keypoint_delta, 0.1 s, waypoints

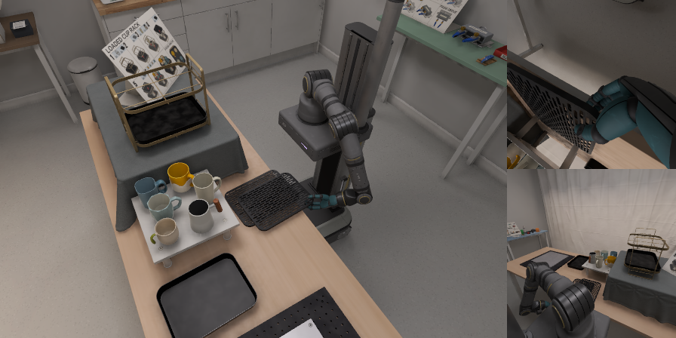R 217 1079 805, -97 -23 4, -23 97 0, 26, tips 12 20 104, 18 59 106, 4 59 105. Base. Camera 1095, -1 74 67, 100 1 0

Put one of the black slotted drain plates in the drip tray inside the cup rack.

R500500499498510502503490502t500505500i500494500m500495500 B500499500
